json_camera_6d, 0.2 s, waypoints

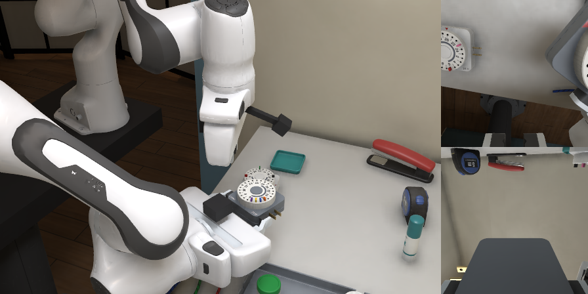R 44 108 947, 75 -39 54, -66 -41 63, 75. L 18 7 1007, 3 82 57, -21 56 -80, 14. Camera 757, -2 -82 -56
{"right": {"position": [0.044, 0.108, 0.947], "rotation": [0.021, 0.827, 0.562, -0.663, -0.409, 0.627], "gripper": 0.075}, "left": {"position": [0.018, 0.007, 1.007], "rotation": [0.976, 0.097, -0.193, -0.214, 0.559, -0.801], "gripper": 0.014}}

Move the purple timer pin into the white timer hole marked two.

{"right": {"position": [0.044, 0.108, 0.947], "rotation": [0.022, 0.826, 0.563, -0.663, -0.409, 0.627], "gripper": 0.064}, "left": {"position": [0.017, 0.020, 0.963], "rotation": [0.965, 0.123, -0.232, -0.260, 0.553, -0.791], "gripper": 0.014}}
